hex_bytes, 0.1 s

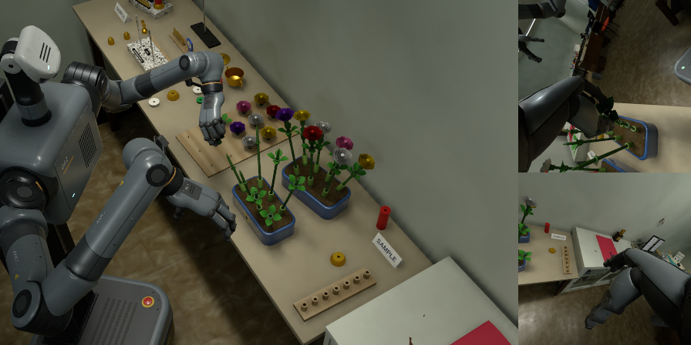R -109 1073 790, 0 100 0, 98 0 -19, 96, tips 17 -13 122, 29 106 123, 6 107 125, -18 107 121. L -107 1317 1272, 36 91 -20, 26 11 96, 10, tips 17 -28 123, 25 -64 124, 6 -45 63, -14 -43 56. Base. Camera 2333, 1 76 65, 100 -1 0

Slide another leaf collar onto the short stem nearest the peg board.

8008008008008008000008008008008008008008008008008008008007F77F28298067FA818FFF800800800800800800800800800800800800800800800
